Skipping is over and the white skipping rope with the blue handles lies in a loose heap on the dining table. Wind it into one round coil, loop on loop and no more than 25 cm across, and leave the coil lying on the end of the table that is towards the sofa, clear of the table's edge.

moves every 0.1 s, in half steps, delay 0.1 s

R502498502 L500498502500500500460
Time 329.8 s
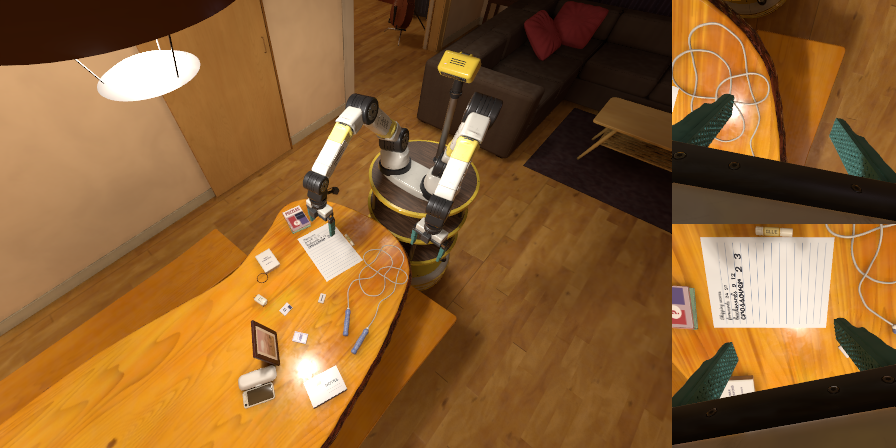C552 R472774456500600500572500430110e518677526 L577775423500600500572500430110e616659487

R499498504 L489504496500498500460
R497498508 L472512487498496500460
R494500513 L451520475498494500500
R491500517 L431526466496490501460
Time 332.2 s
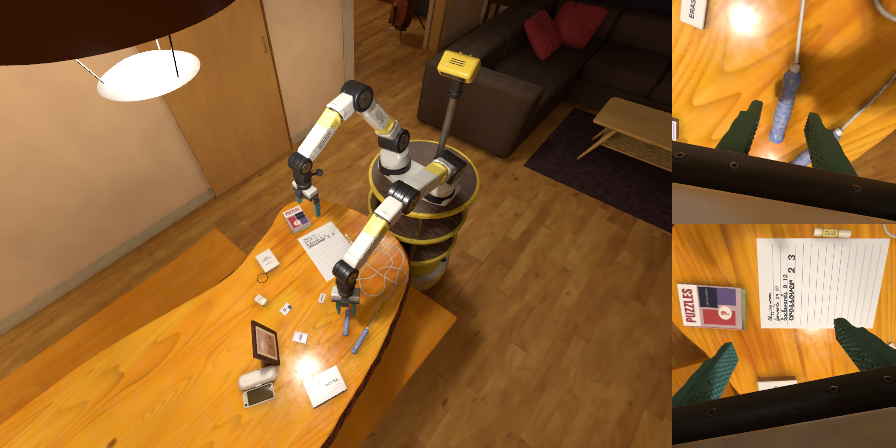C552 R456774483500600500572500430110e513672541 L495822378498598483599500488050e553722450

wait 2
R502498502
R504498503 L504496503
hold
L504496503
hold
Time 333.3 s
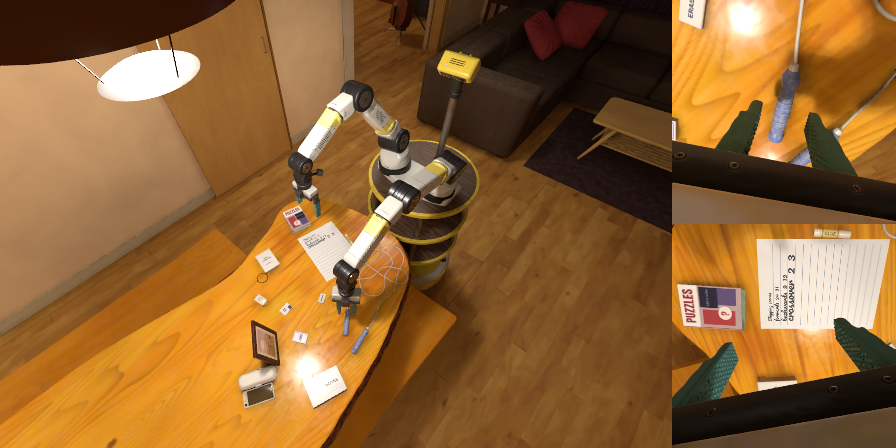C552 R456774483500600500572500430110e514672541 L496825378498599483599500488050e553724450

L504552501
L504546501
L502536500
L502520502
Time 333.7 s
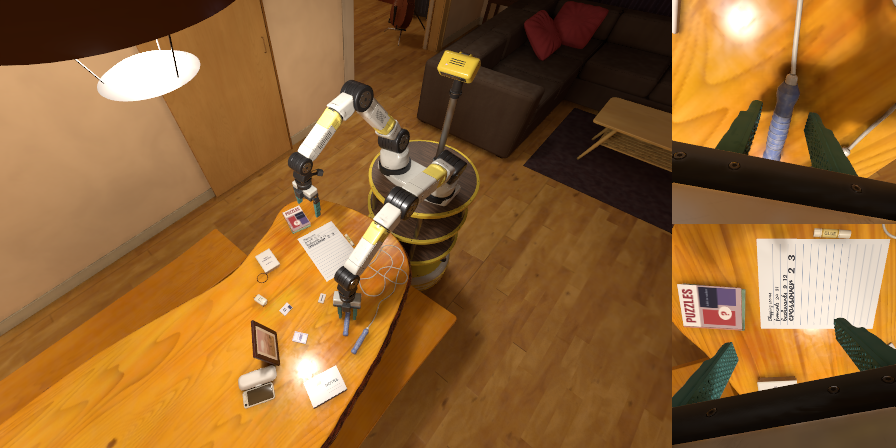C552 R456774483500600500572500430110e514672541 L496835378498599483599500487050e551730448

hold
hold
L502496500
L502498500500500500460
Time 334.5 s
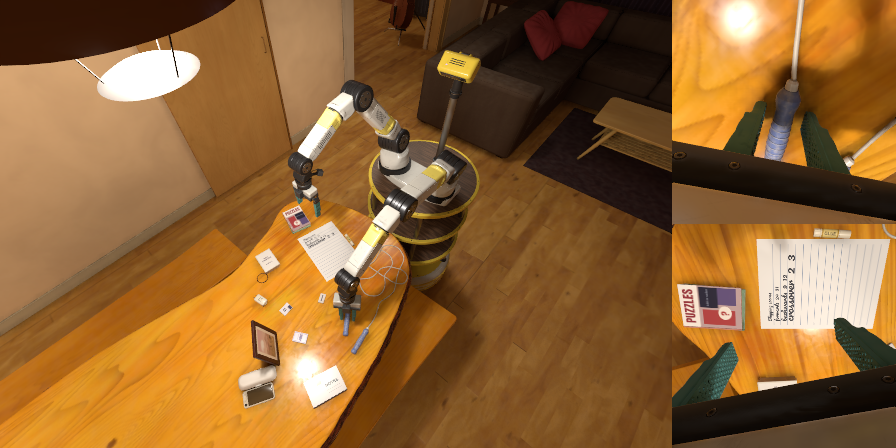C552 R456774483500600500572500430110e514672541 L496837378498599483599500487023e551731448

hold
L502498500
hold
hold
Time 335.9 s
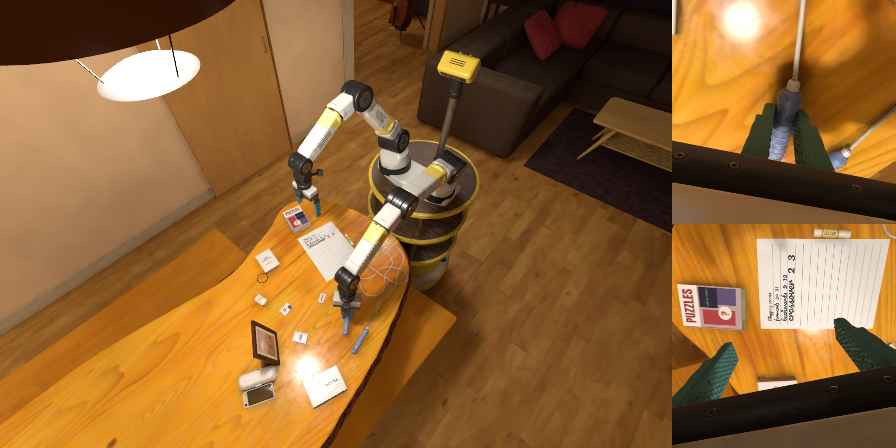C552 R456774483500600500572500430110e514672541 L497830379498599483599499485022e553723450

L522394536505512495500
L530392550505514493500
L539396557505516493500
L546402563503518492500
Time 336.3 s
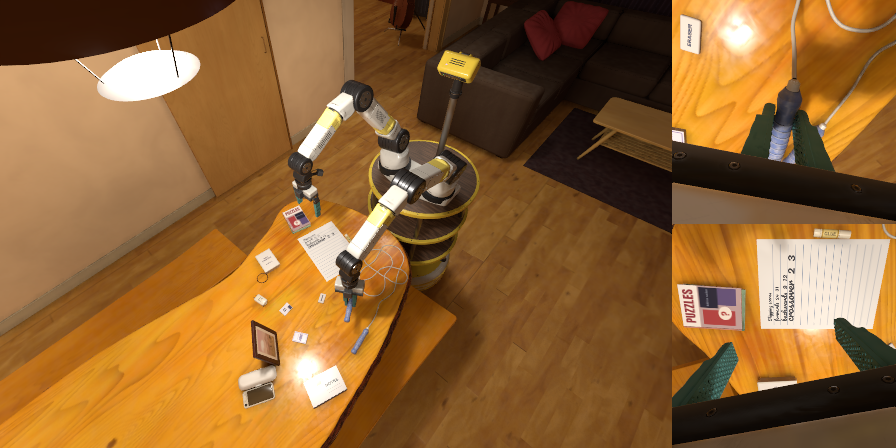C552 R456774483500600500572500430110e513672541 L502807387501599486597496475022e559702456

L551408568503518492500
L555410568503518492500
L555410568501520492500
L556408566497522493500
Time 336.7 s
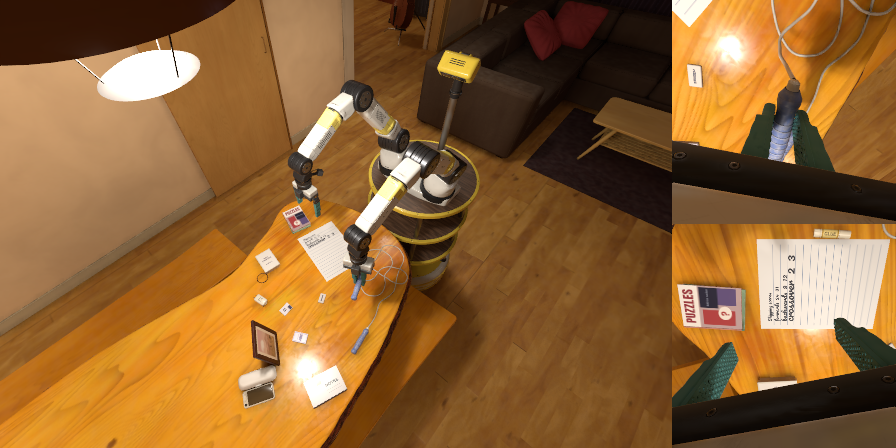C552 R456774483500600500572500430110e513672541 L513787401503599487592492462022e571681468

L554402562495522495500
L551396556493520495500
L543390546491520494500
L534382536489520496500
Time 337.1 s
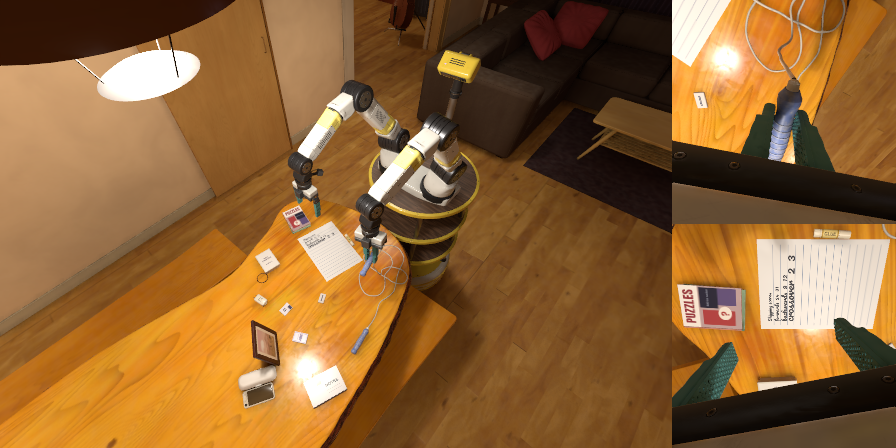C552 R456774483500600500572500430110e513672541 L523768413504598482585487449022e583669479

L527376531487520496500
L524374528483520495500
L520372528481518495500
L514372527481516495500
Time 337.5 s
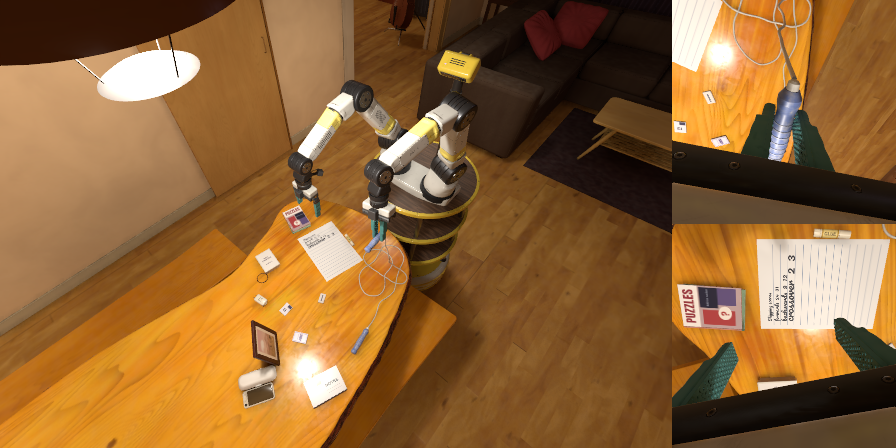C552 R456774483500600500572500430110e513672541 L529741420503596471576479438022e598659491

L510370524479514494500
L508370524475514494500
L505370517473512493500
L505370509473510491500
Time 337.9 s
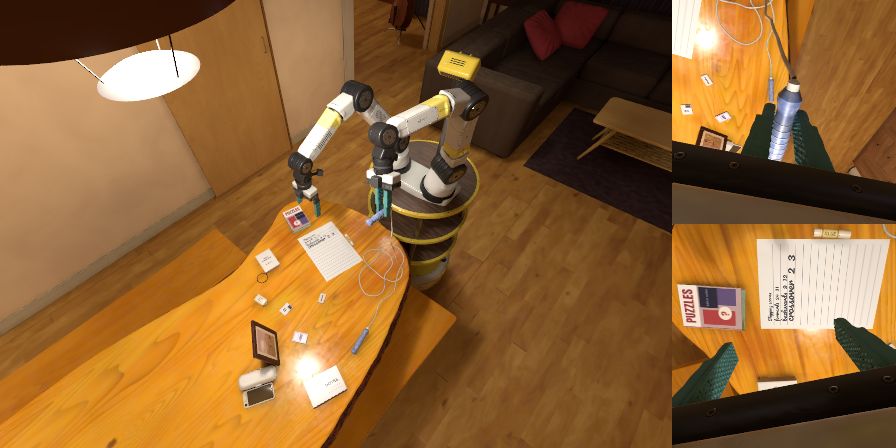C552 R456774483500600500572500430110e513672541 L532709426502588453566463435022e608656501

L505372497471510491500
L506372487469510491500
L506372479465508490500
L507374469461506489500
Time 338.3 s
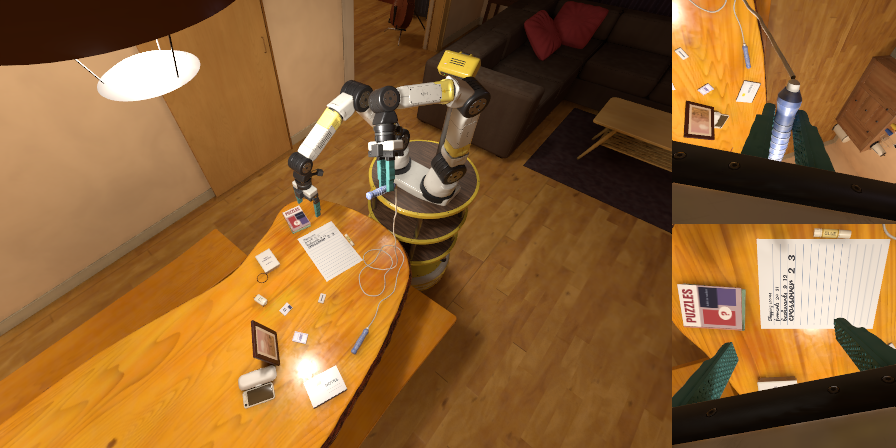C552 R456774483500600500572500430110e513672541 L533680424503575434558445440022e608655502

L506376463459508489500
L509380457457508489500
L510382451453506488500
L513382447449506487500
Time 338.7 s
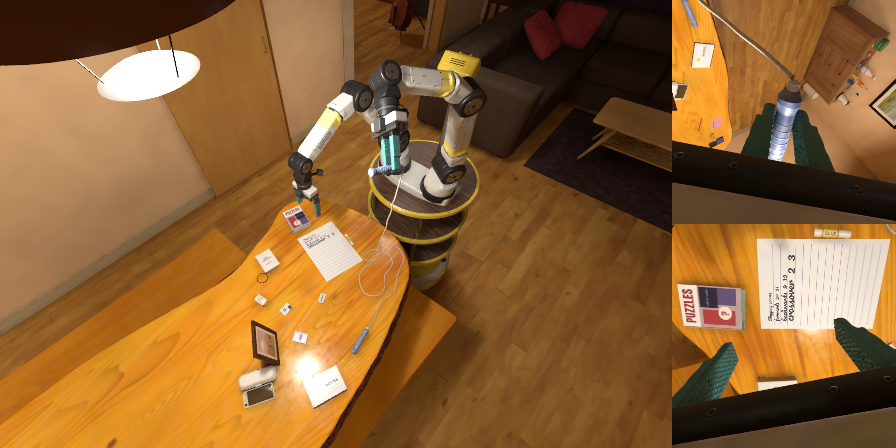C552 R456774483500600500572500430110e513672541 L534656417505556417551427454022e606655503

L513384445445506487500
L513384445444506486500
L513388445444506484500
L513390447442504482500
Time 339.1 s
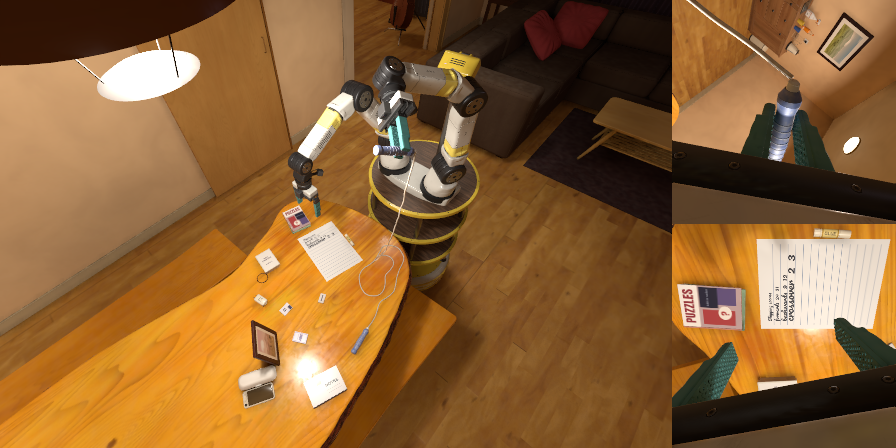C552 R456774483500600500572500430110e513672541 L537627404505514401540409489022e608655503

L513388449442504482500
L512388451444504482500
L512388455448504483500
L509386459452504482500
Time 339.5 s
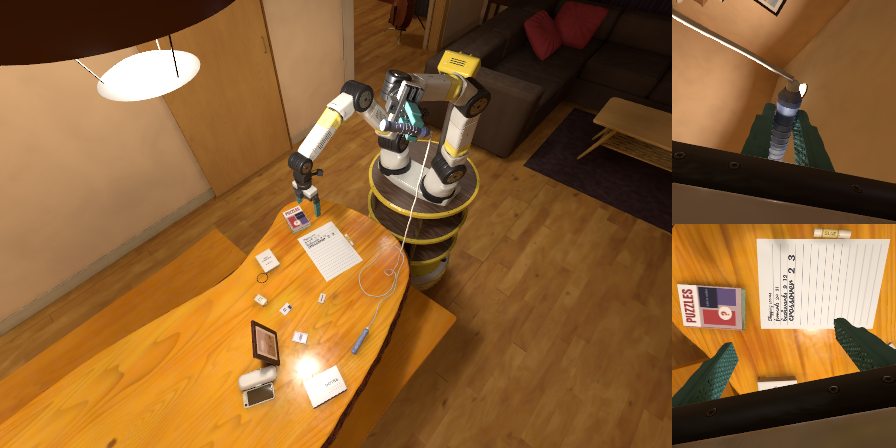C552 R456774483500600500572500430110e513672541 L540602393502473404528408527022e608656500

L508386465458504483500
L507386473464504484500
L505394483470504483500
L504406490476506484500
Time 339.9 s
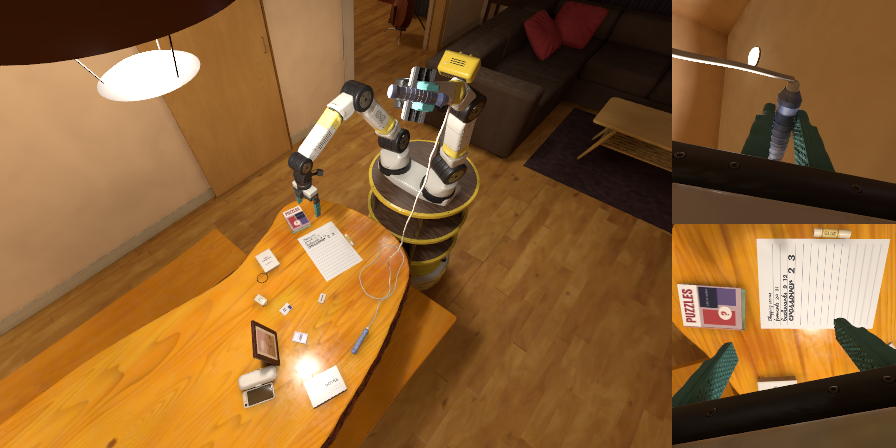C552 R456774483500600500572500430110e513672541 L542580386496449414519415549022e603657496

L500430498484508485500
L500454502490508486500
L500476502493504491500
hold
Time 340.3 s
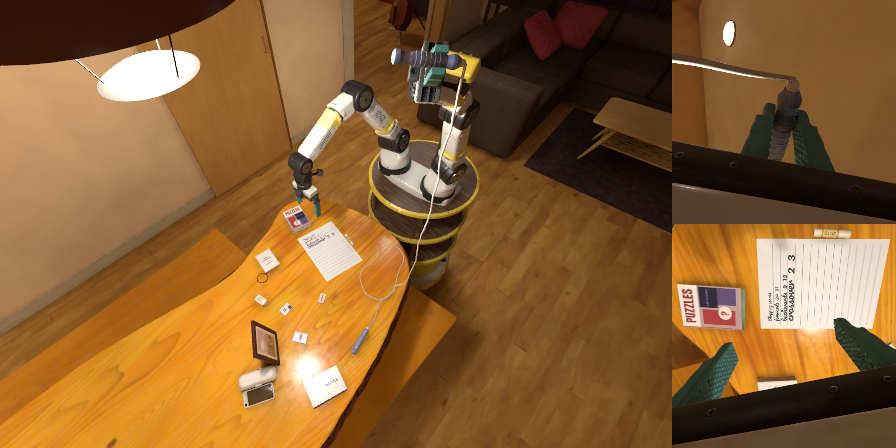C552 R456774483500600500572500430110e513672541 L542564385486440421512420559022e598660490

hold
hold
hold
hold
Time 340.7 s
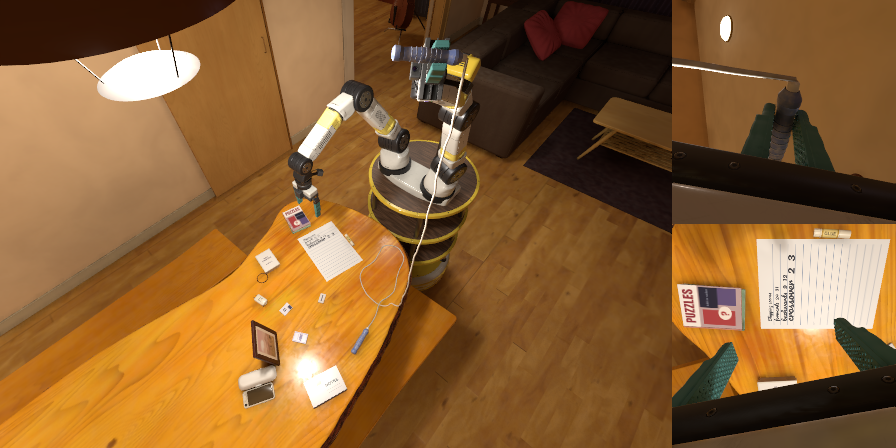C552 R456774483500600500572500430110e513672541 L542563385485439422511421560022e598660489

hold
L501502504
hold
hold
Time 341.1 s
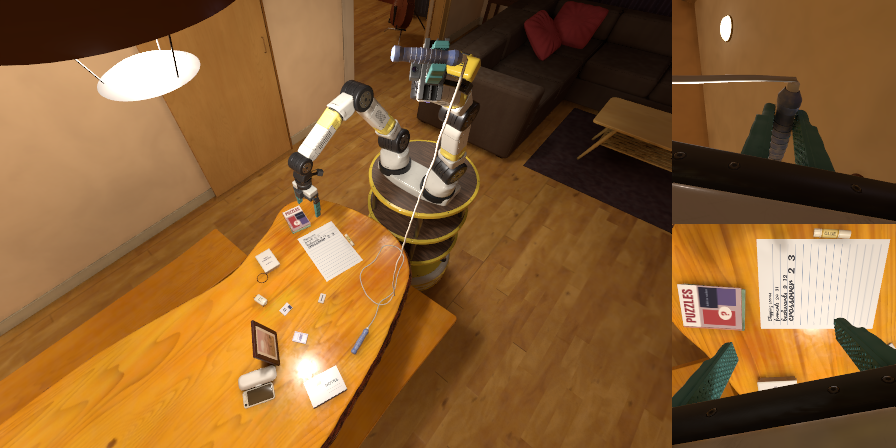C552 R456774483500600500572500430110e513672541 L541564385485439422511421560022e598660490

hold
L504498503
hold
hold
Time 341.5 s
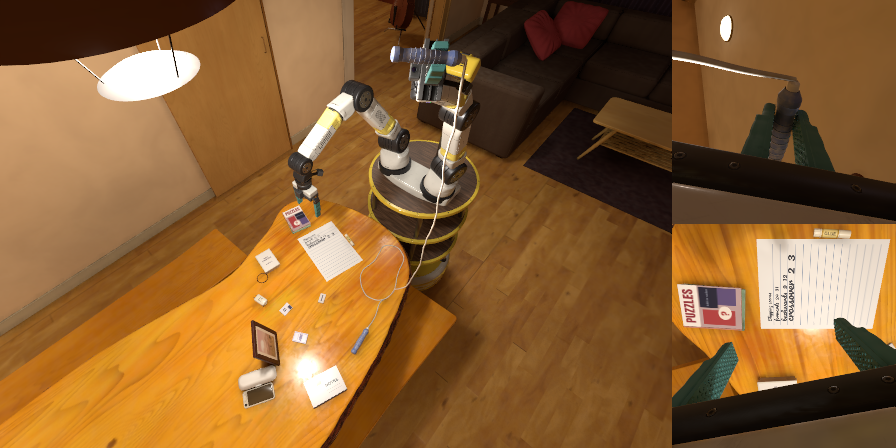C552 R456774483500600500572500430110e513672541 L542564385485439422511421560022e598660490

hold
hold
hold
hold
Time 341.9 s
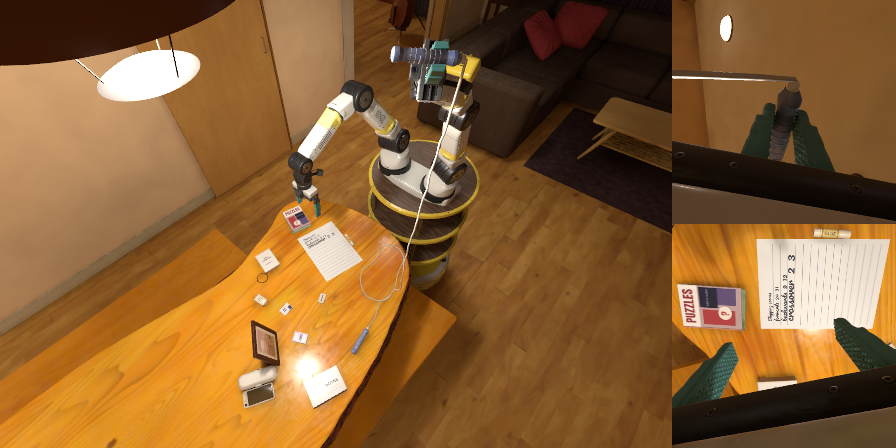C552 R456774483500600500572500430110e513672541 L542564385485439422511421560022e598660490

hold
hold
hold
hold
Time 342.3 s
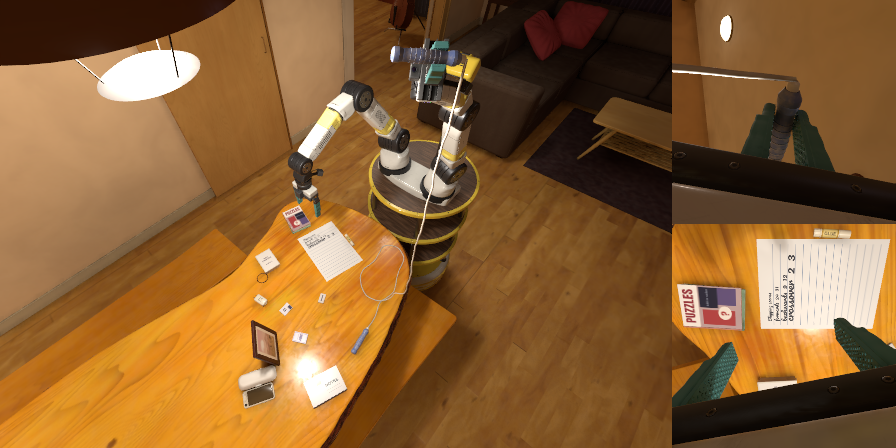C552 R456774483500600500572500430110e513672541 L542564385485439422511421560022e598660490

hold
hold
hold
hold
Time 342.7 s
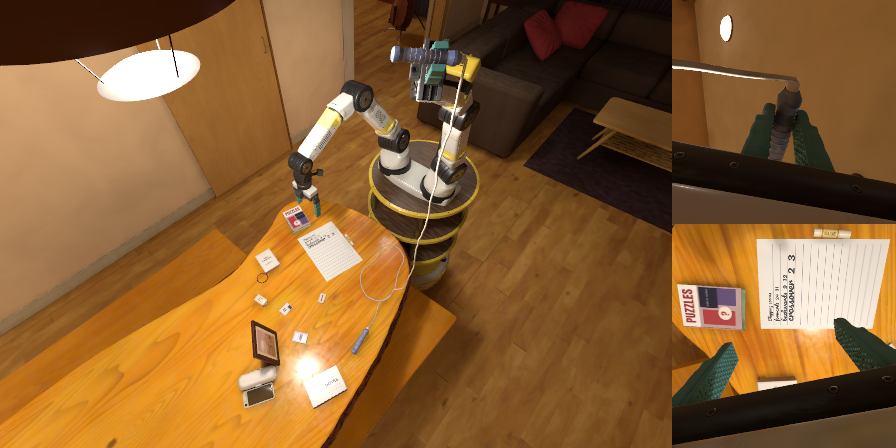C552 R456774483500600500572500430110e513672541 L542564385485439422511421560022e598660490

hold
hold
hold
hold
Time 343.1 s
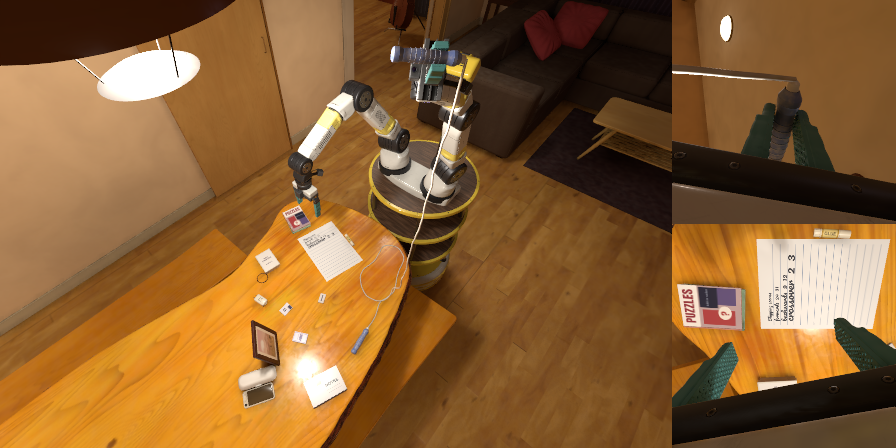C552 R456774483500600500572500430110e513672541 L542564385485439422511421560022e598660490

hold
hold
hold
hold
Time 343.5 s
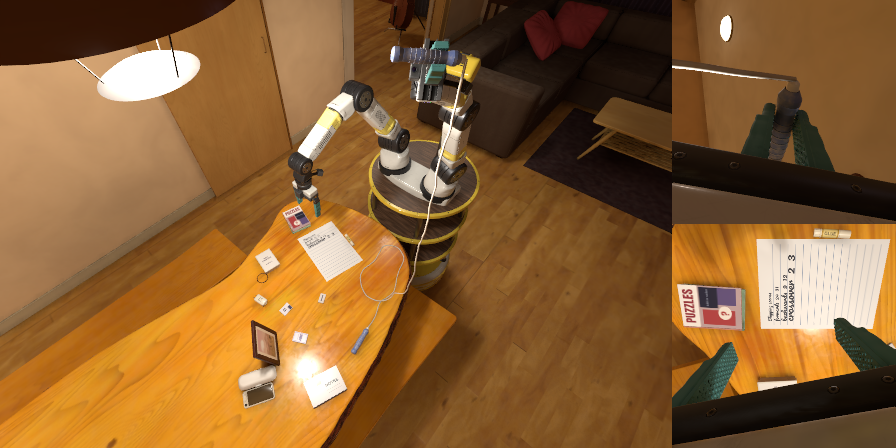C552 R456774483500600500572500430110e513672541 L542564385485439422511421560022e598660490

hold
hold
hold
hold
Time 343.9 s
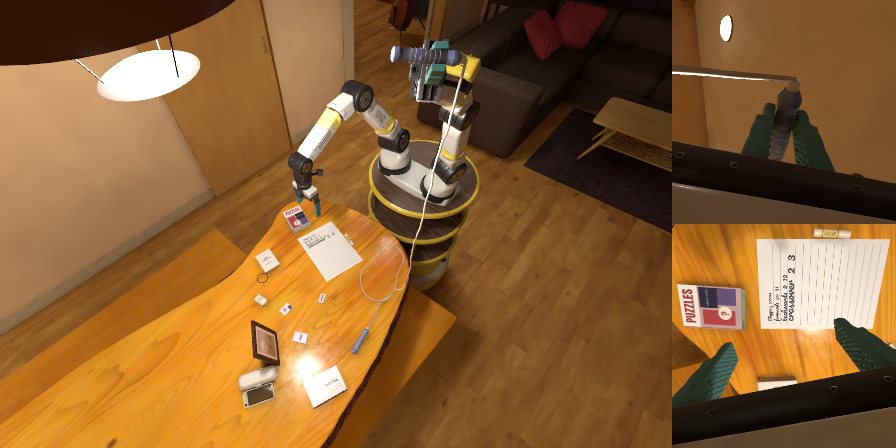C552 R456774483500600500572500430110e513672541 L542564385485439422511421560022e598660490

hold
hold
hold
hold
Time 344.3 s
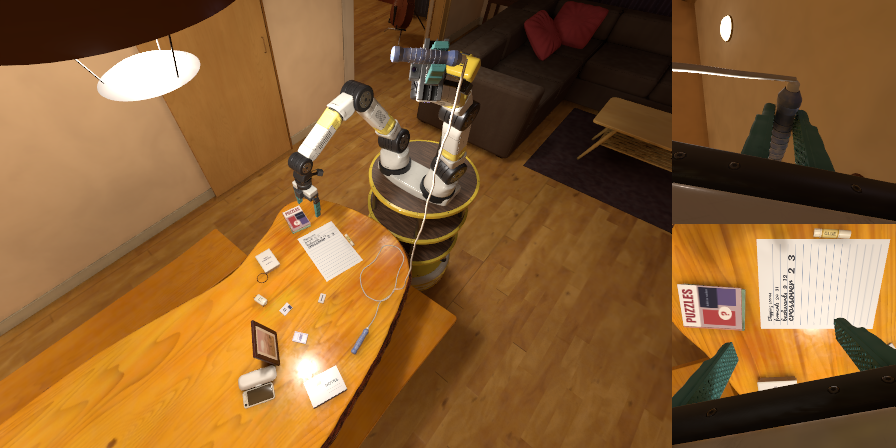C552 R456774483500600500572500430110e513672541 L542564385485439422511421560022e598660490

hold
hold
hold
hold
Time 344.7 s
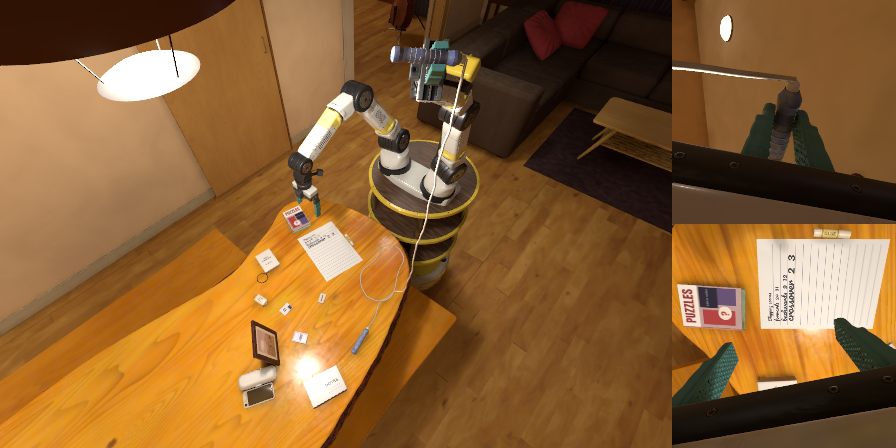C552 R456774483500600500572500430110e513672541 L542564385485439422511421560022e598660490

hold
L492506497500502500500
L479514490500504498500
L455522492501508496500
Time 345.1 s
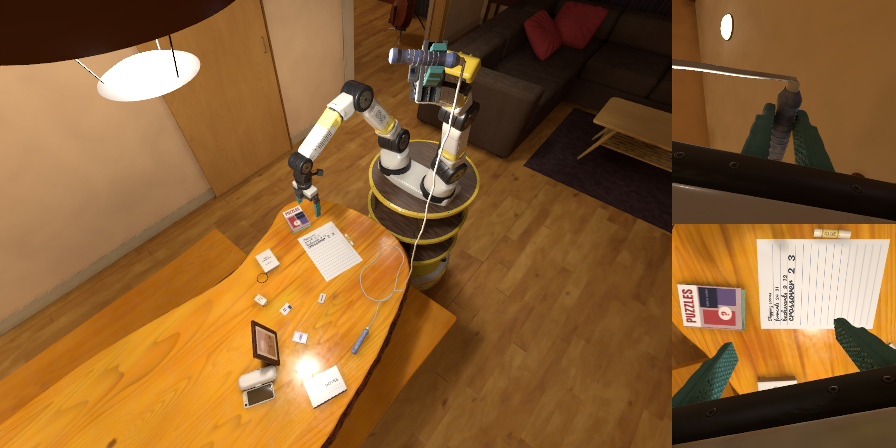C552 R456774483500600500572500430110e513672541 L539565383483439422511420559022e597660489

L433526503499512496500
L406532514499514496500
L387540521499516494500
L375544529497516495500
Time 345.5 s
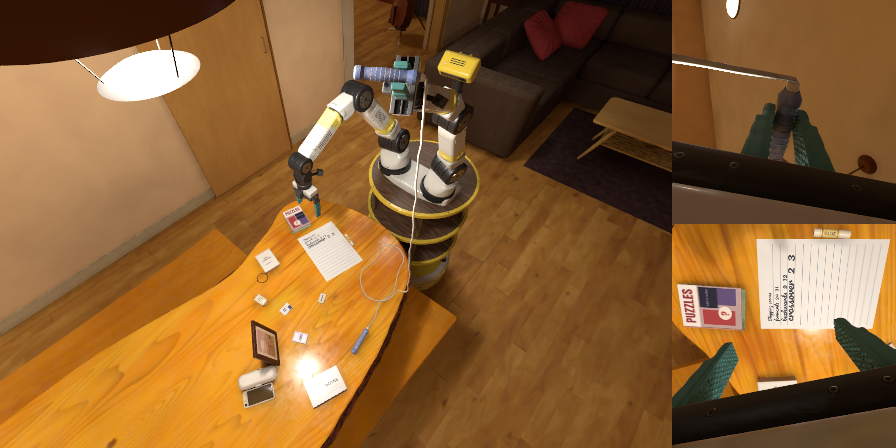C552 R456774483500600500572500430110e513672541 L522572384475440424514420559022e593662488

L374548537495516495500
L379550542495516495500
L389548542495514495500
L404546536499510496500
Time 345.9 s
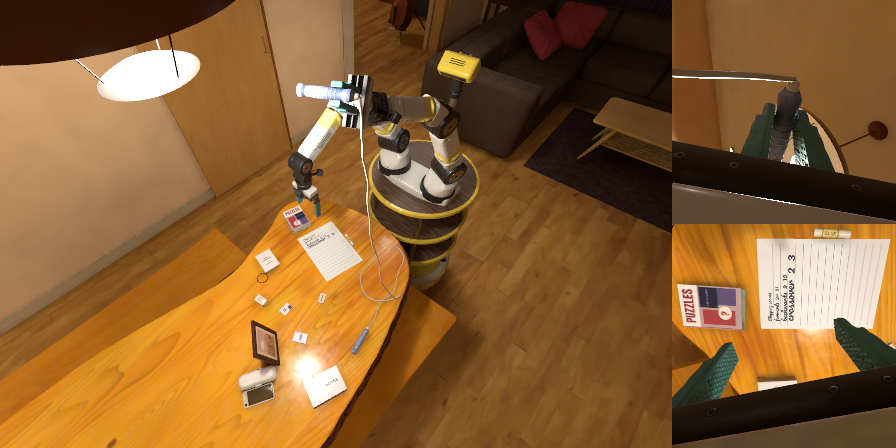C552 R456774483500600500572500430110e513672541 L491584393463439430518422559022e580666487

L418546529501508494500
L441542526505506493500
L465538526511504494500
L487536528515500493500
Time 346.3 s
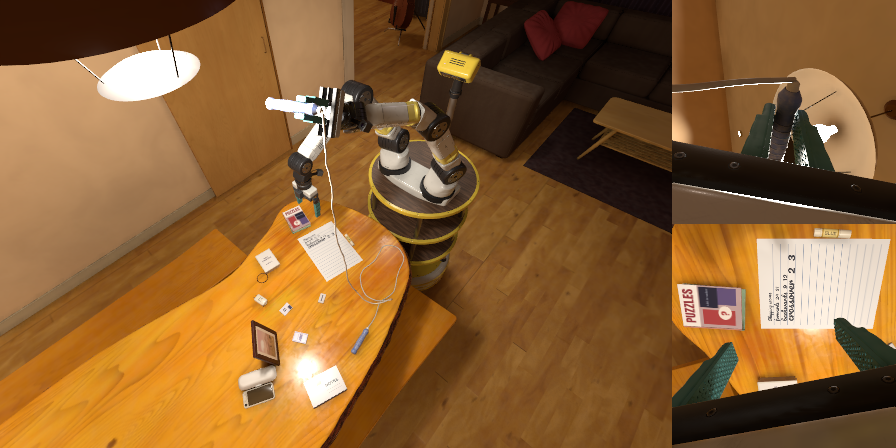C552 R456774483500600500572500430110e513672541 L477594399457444430517418555022e576667489

L503538529518494491500
L512542537522492490500
L515548543526490490500
L518554550526486490500
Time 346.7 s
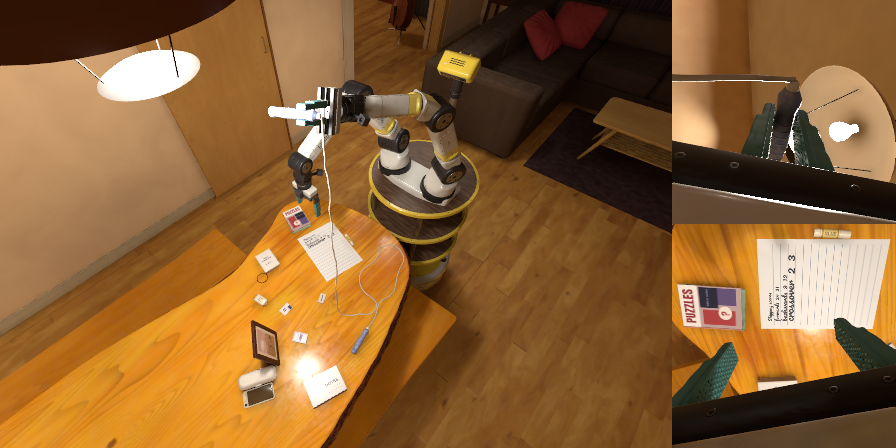C552 R456774483500600500572500430110e513672541 L478603407457459420508410542022e582662497

L519562554526484490500
L521568554526482490500
L523572553526480490500
L531578544526480492500
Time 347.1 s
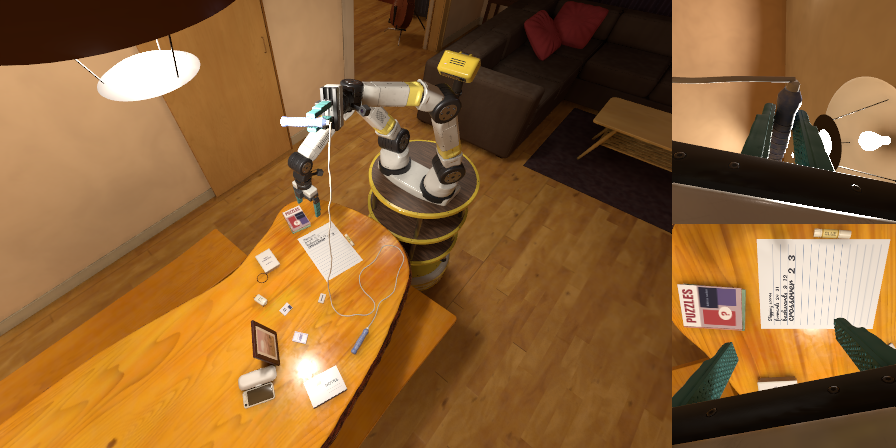C552 R456774483500600500572500430110e513672541 L481619419466479409497403524022e587659503

L541584531525482494500
L556590518523484494500
L568596506522486492500
L577602491521488494500
